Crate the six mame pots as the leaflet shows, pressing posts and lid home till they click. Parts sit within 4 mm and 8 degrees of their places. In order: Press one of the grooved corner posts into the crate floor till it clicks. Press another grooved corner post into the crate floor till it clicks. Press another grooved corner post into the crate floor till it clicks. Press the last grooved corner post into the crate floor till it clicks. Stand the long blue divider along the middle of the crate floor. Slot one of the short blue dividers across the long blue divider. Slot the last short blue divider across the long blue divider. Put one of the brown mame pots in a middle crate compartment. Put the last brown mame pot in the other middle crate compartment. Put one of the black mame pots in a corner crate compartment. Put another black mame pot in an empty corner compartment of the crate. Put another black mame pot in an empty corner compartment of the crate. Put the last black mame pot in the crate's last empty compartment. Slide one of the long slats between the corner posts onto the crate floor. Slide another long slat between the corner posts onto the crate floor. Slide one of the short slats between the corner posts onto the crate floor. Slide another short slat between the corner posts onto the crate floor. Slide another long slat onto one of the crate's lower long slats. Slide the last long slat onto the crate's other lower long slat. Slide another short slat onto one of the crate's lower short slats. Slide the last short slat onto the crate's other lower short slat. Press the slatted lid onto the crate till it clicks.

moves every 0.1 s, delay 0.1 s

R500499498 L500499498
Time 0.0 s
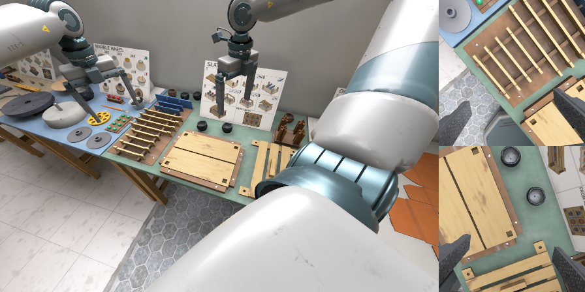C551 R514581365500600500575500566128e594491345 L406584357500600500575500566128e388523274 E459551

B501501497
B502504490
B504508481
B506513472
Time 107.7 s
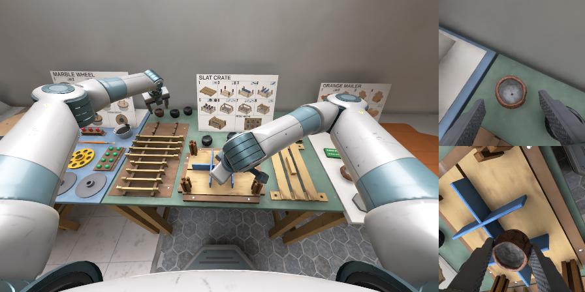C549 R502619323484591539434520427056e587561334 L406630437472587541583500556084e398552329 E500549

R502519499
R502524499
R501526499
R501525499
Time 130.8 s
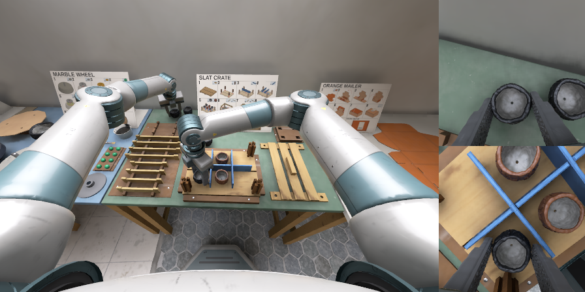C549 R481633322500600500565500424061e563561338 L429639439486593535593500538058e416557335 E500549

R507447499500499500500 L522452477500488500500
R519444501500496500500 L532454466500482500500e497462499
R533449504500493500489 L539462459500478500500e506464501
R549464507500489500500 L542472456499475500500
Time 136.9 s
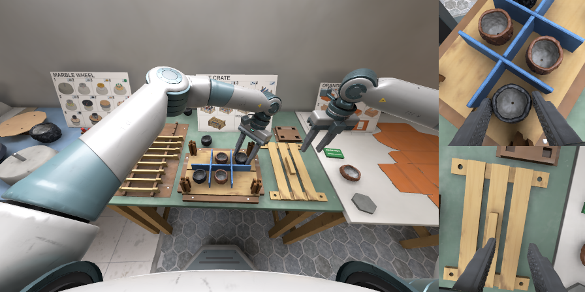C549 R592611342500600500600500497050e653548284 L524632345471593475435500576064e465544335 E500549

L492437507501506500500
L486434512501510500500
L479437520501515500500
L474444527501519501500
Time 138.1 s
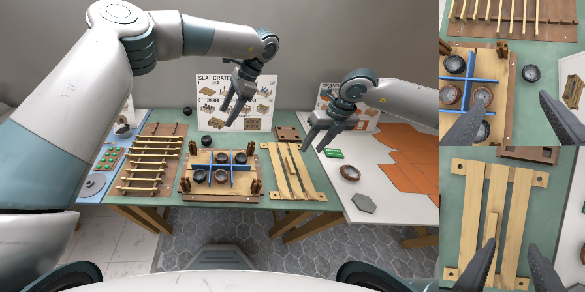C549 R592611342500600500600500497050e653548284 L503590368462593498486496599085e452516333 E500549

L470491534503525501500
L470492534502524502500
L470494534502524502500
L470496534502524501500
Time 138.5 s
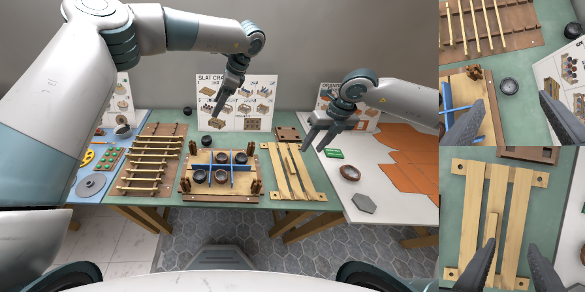C549 R592611342500600500600500497050e653548284 L494587380463592512514493599085e444514333 E500549

L471497534502524501500
L471497534503524501500
L472498534503525501500
L472498534503525501500
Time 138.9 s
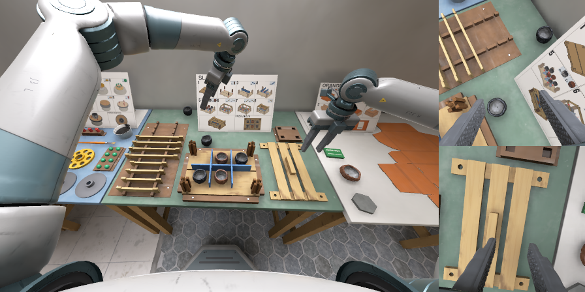C549 R592611342500600500600500497050e653548283 L485586391466591523540492591085e435514332 E500549

L472499533502525501500
L472499533502524501500
L472499533502524501500
L472498533503524501500
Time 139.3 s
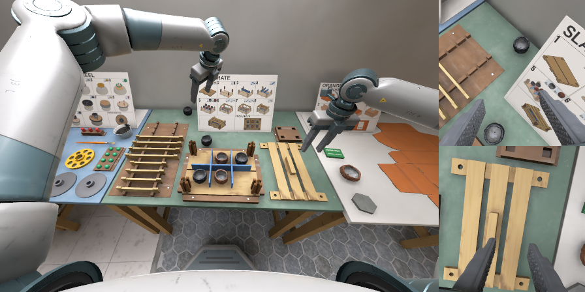C549 R592611342500600500600500497050e653548283 L476586403473590534564491576085e424515332 E500549

L472498533503524501500
L472498533503524501500
L473500533502524501500
L473502533502525501500
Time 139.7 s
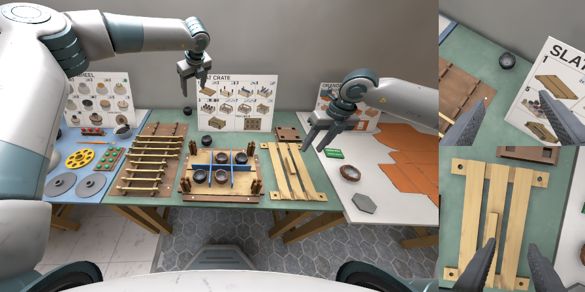C549 R592611342500600500600500497050e654548283 L467586414482589542582490556085e414517330 E500549

L473506532503525501500
L472510532503525501500
L472519532503524501500
L473528531503524500500
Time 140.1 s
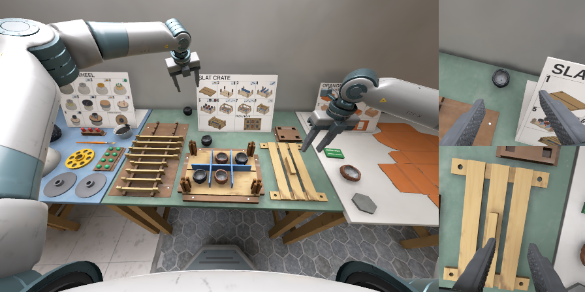C549 R592611342500600500600500497050e654548283 L459587425494588547595490531085e406523329 E500549

L475541529502522500500
L477551526502520500500
L481560521502517501500
L486564515502513501500e503543505
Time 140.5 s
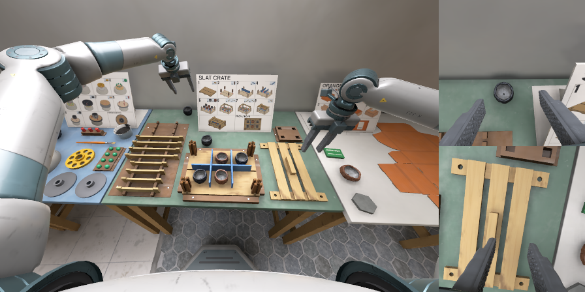C549 R592611342500600500600500497050e654548283 L451599435506587548599490506085e401534330 E500549

L490565509502509501500e505540504
L494561505502505500500
L496549502
L498536500501501500500
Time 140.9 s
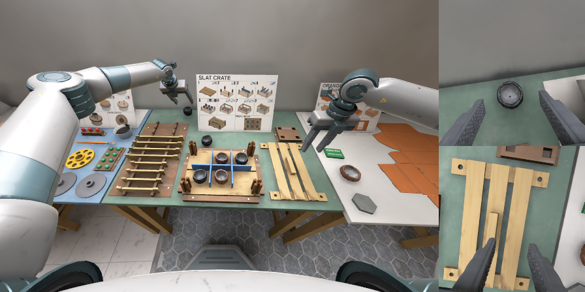C549 R592611342500600500600500497050e654548283 L447620439511587549599491493085e401547331 E500549

L499521499
hold
hold
L499500499
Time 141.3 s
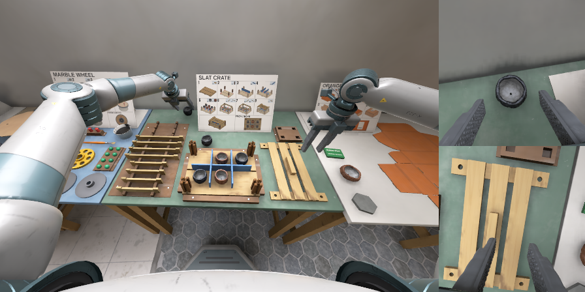C549 R592611342500600500600500497050e654548283 L447630440512586549599491492085e402552331 E500549

hold
hold
L500505502
L500511506
L501519510
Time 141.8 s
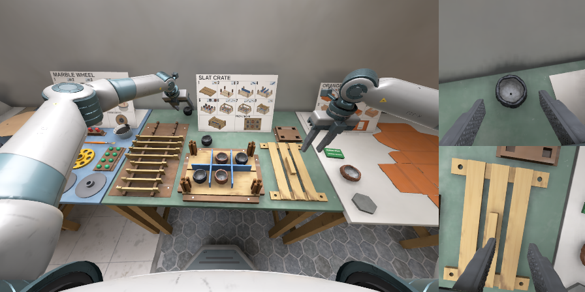C549 R592611342500600500600500497050e654548283 L447630440512586549599491492085e403553331 E500549

L502522512
L502521512
L501516509
L500509505
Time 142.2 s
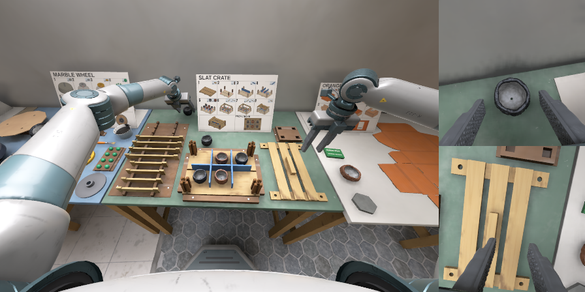C549 R592611342500600500600500497050e654548283 L448637444512586549599491492085e409559333 E500549

L500504501
hold
hold
hold
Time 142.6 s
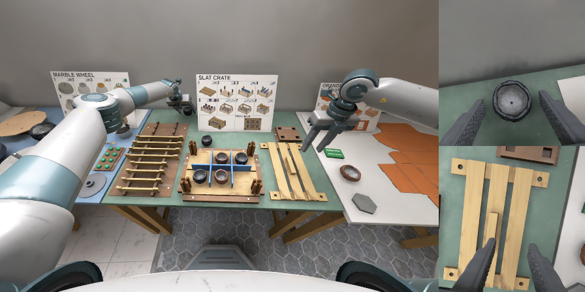C549 R592611342500600500600500497050e654548283 L448640446512586549599491492085e412561334 E500549

L499499498500500500460
L499499498500500500460
L499499498500500500460
L499498498500500500490
L499498499500500500490
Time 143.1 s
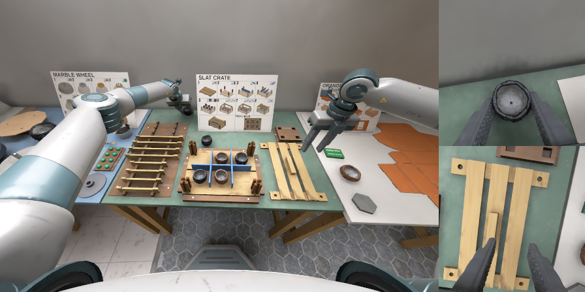C549 R592611342500600500600500497050e654548283 L448640445512586549599491492055e412561334 E500549

L499498499500500500490
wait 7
L500498498
hold
hold
hold
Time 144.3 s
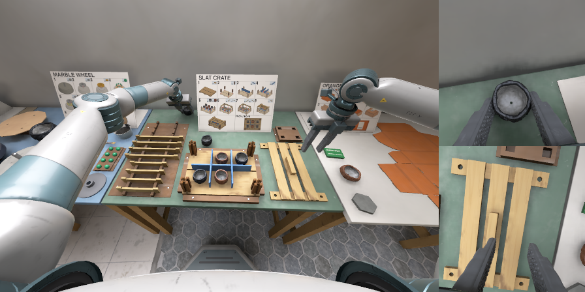C549 R592611342500600500600500497050e654548283 L448640446512586549599491492055e412561334 E500549

L499487498
L499474497
L500456496
L502444493500499499500
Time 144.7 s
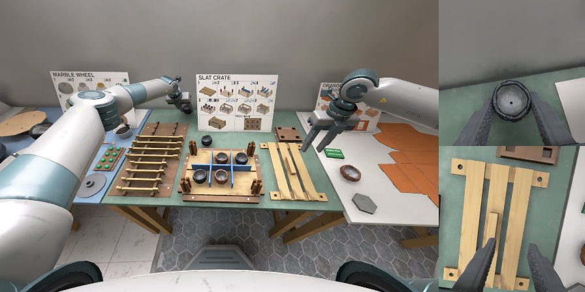C549 R592611342500600500600500497050e654548283 L448635445511586549599491492055e411559334 E500549

L505435490
L507431486500498500500
L510432480500497500500
L514434474500495500500
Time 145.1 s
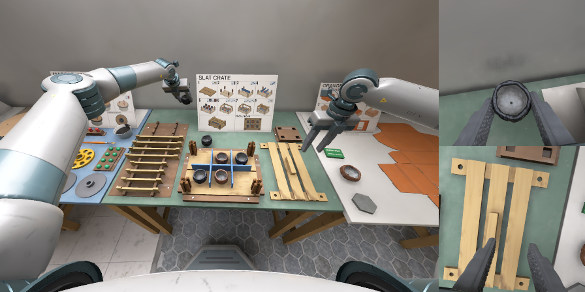C549 R592611342500600500600500497050e654548283 L450615443511586550599491494055e406547333 E500549

L517438468499494500500
L521442463499493500500e493457491
L524448457499492500500e496457491
L527454452500491500500
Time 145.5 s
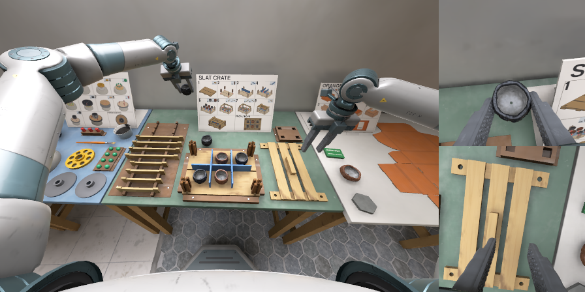C549 R592611342500600500600500497050e654548283 L456595433507586550600491501055e401533330 E500549

L530461448500490500500
L532467445499490500500
L534473443499489500500
L535478441499489499500
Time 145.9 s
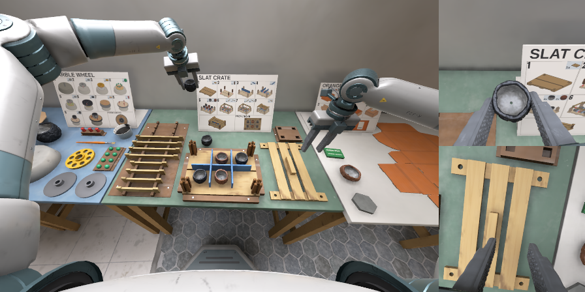C549 R592611342500600500600500497050e654548283 L466583417502586551599491512055e400520326 E500549

L536483439499489499500
L536487438499488500500
L536491438499488500500
L536495438500488500500e532477501
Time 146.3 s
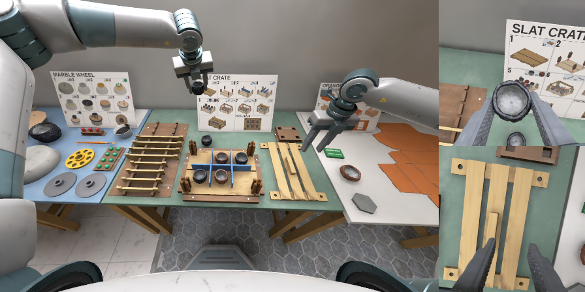C549 R592611342500600500600500497050e654548283 L477577398495586551597491524055e404511325 E500549

L536498438500488500500e535480502
L537500437500488500500e540482503
L537502437499488500500e543485504
L536504437499488500500e547486503
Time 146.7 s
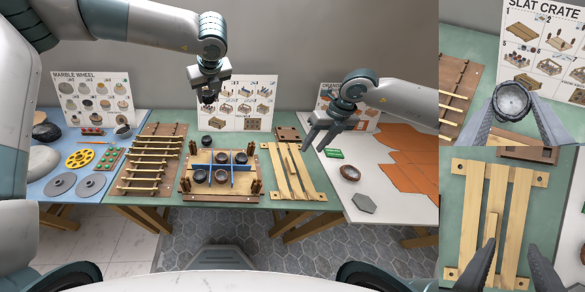C549 R592611342500600500600500497050e654548284 L490576378489586550592491537055e414504325 E500549

L536507437499488500500
L535510437499489500500
L535513438500489500500
L535517440500489500500
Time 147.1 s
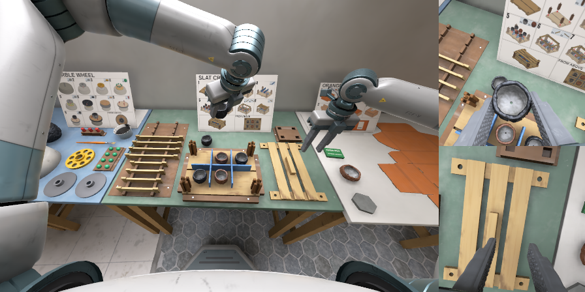C549 R592611342500600500600500497050e653548284 L502579358482586548587491549055e429499326 E500549

L534523441500489500500
L533528443499489500500e562507499
L530534446500490500500
L528541450500491500500
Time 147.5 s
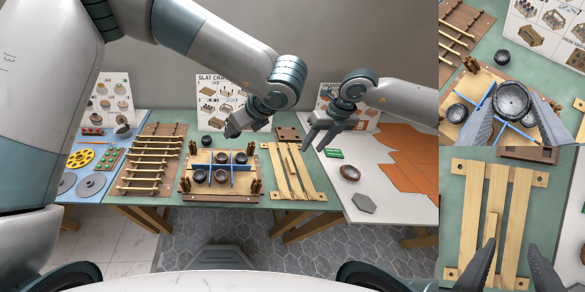C549 R592611342500600500600500497050e653548284 L513587340476586545580491560055e449499326 E500549

L524549456500492499500
L520555463499493499500
R499499499 L514558472499495499500
L510557480
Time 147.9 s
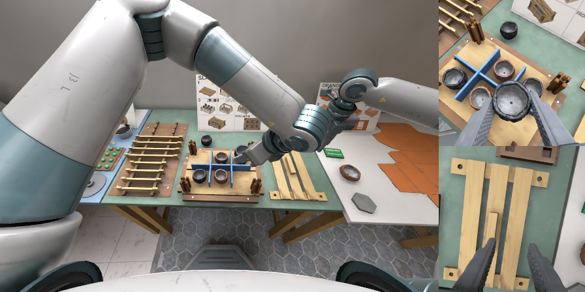C549 R592611342500600500600500497050e653548284 L521603326472586543574491567055e467507326 E500549

L506548488500498499500
L502536493
L500521496
L499509498500500500500
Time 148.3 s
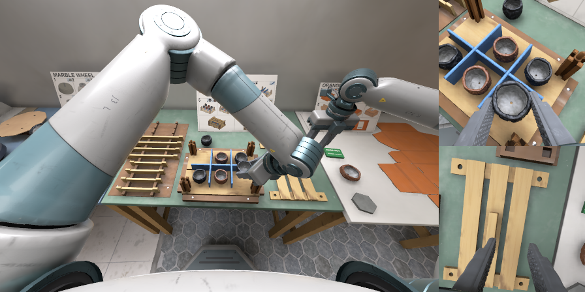C549 R592611342500600500600500497050e653548284 L523618322471586542572491569055e476518327 E500549

hold
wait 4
L499500499
hold
hold
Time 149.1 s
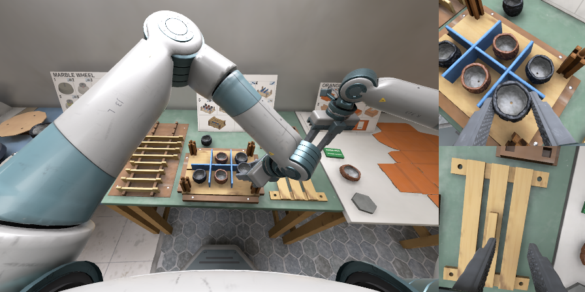C549 R592611342500600500600500497050e653548284 L523620322471586542572491569055e477520328 E500549

L500504499
L500510499
L500518499
L499524499e503525505
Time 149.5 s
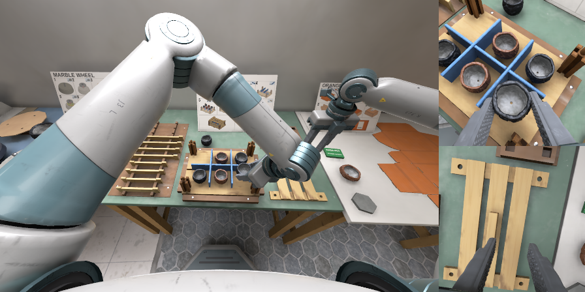C549 R592611342500600500600500497050e653548284 L523621322471586542572491569055e478521328 E500549

L499527499e500535508
L499526499e500534507
L499521499e500526505
L499514499
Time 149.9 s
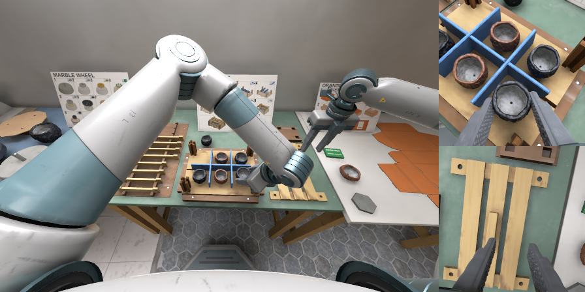C549 R592611342500600500600500497050e653548284 L523630322471586542572491569055e478530330 E500549

L499508498
hold
hold
hold
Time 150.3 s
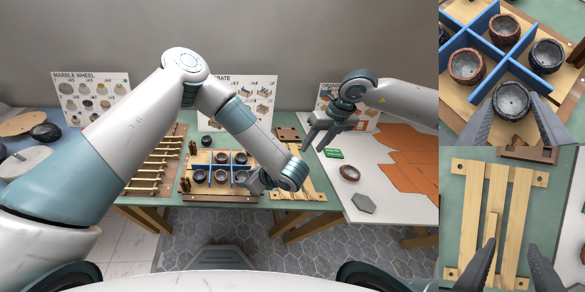C549 R592612342500600500600500497050e653548284 L523634322471586542572491569055e479534330 E500549

L499499499
hold
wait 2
L499499499500500500510
L499499499500500500509
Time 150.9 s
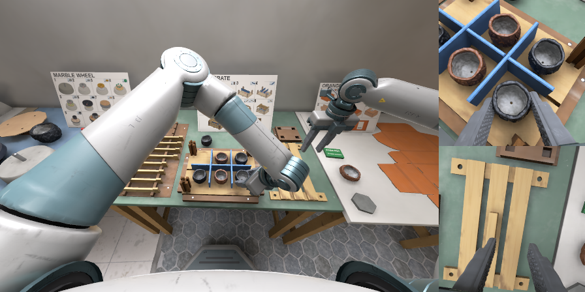C549 R592612342500600500600500497050e653548284 L523634322471586542572491569060e478534330 E500549

hold
L501492497
L503482494
L501467496500501499500
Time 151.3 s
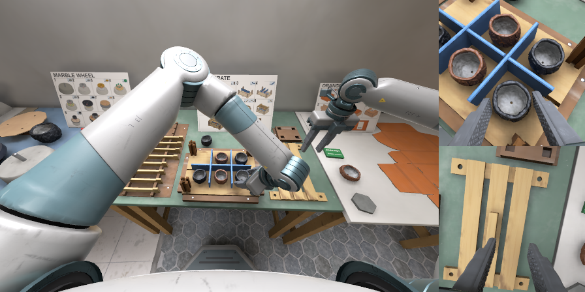C549 R592612342500600500600500497050e653548284 L523633322471586542572491569064e478534330 E500549

L497456502499502499500
L487457516495505498500
L476465532492509498520
L468477544489512497500
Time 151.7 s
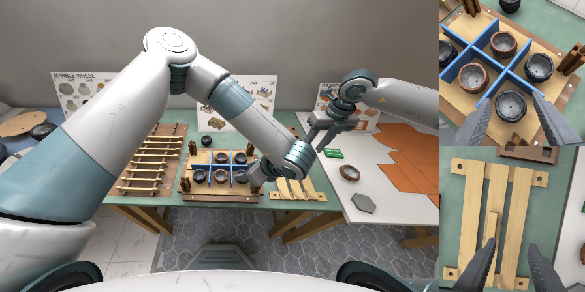C549 R592612342500600500600500497050e653548284 L522620324474588540574492566064e473526331 E500549

L464486549488514496500
L463492551487515496500
L462496552487515496500
L462498552487515496500
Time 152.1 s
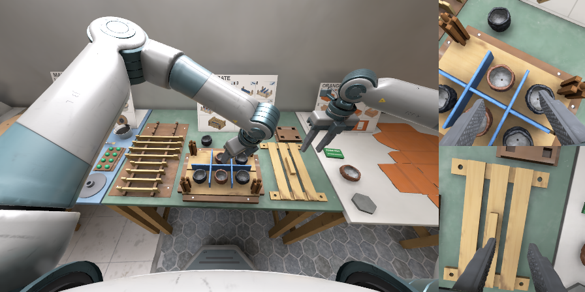C549 R592612342500600500600500497050e653548284 L511616340483594531584497555084e448522335 E500549

L461500552487515495500
L461502552487515495500
L461504552487515496500
L461508551487515496500
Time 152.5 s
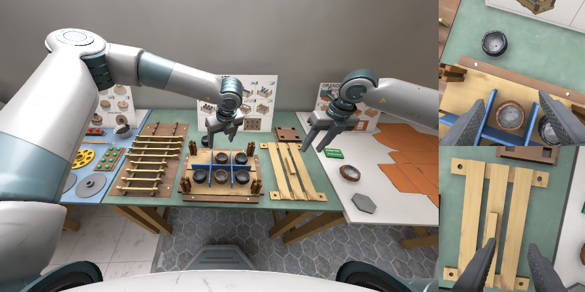C549 R592611342500600500600500497050e653548283 L499616357492598518592500540084e425527335 E500549

L462511550488515496500
L465518545489514496500
L469524539491512496500
L477528528493509497500e495525501
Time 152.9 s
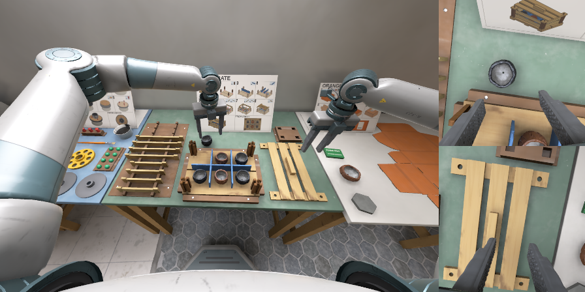C549 R592612342500600500600500497050e654548283 L487620373498600504597501524084e414534334 E500549

L486526517
L493518507
hold
hold
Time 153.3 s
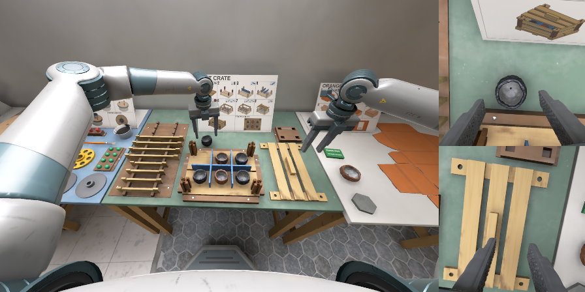C549 R592612342500600500600500497050e654548283 L483629379500600499598500518084e412541334 E500549

hold
L498507501
L497514503501500500500
L497523503
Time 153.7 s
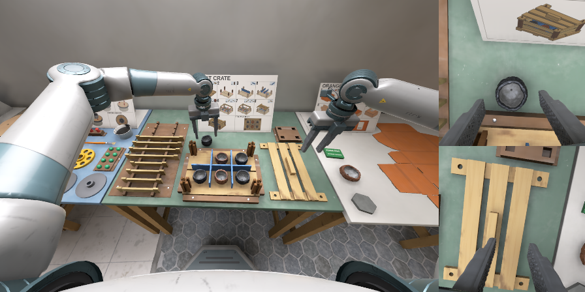C549 R592612342500600500600500497050e654548283 L483630380500600500598500518084e412542335 E500549

L498527501
L498526500
L499520499
L499512499
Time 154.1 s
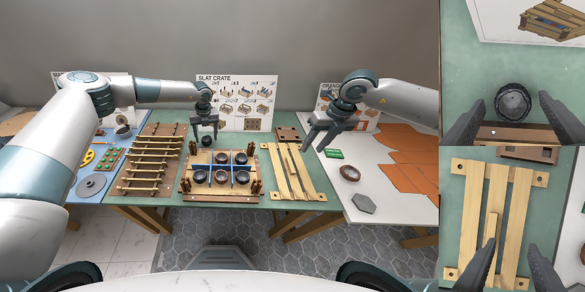C549 R592612342500600500600500497050e654548283 L482638380500600500598500518084e413547335 E500549

hold
hold
hold
L499500499500500500460
L499499499500500500460
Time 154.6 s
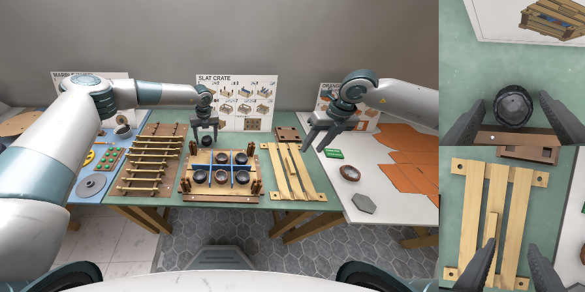C549 R592612342500600500600500497050e654548283 L482641380500600500598500518084e413549335 E500549

L499499499500500500460
L499499499500500500460
L499499499500500500490
L499499499500500500490
L499499499500500500490
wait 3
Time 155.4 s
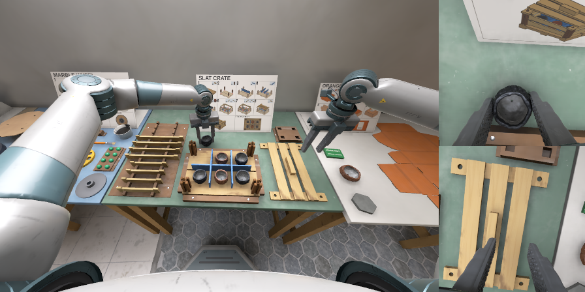C549 R592612342500600500600500497050e654548283 L482641380500600500598500518056e414549335 E500549

hold
L500488499
L500476498
L499459497501499500500
L498447494500498500500
L498440486500494500500
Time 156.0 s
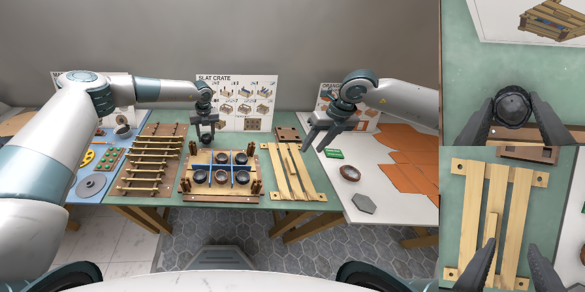C549 R592612342500600500600500497050e654548283 L482635380500600501598500519056e413546335 E500549

L498439478500489500500e489461493
L497449468500484500500
L496461461500480500500
L496477456499478500500
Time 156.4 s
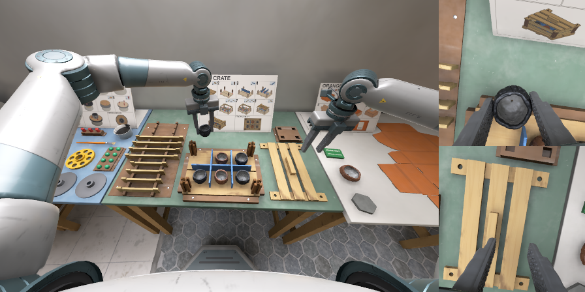C549 R592612342500600500600500497050e654548283 L482616375500600501596500529056e409533333 E500549

L496488454499477500500
L496498454499476500500
L496504454499476499500
L496514457499478499500
